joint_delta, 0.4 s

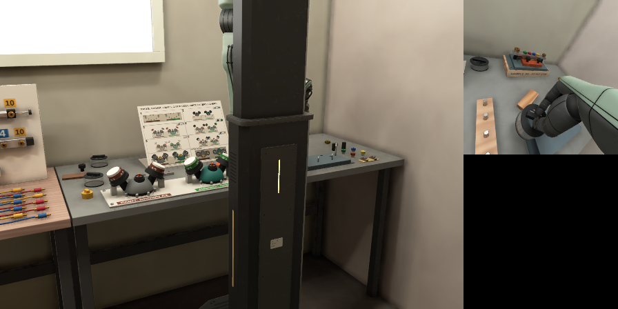R joints 76 -2 128 25 -95 -18, 287 -364 153, 13 10 -99, 70 -72 2, 0, tips 19 42 149, 22 68 150, 8 54 76, -14 52 68. Torso joints 705. Base. Camera -1236 687 568, 86 -43 -27, -44 -90 0

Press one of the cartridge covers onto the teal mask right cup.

R504496512503485501500t501508498i501491497m500499501r500499501 B500500500
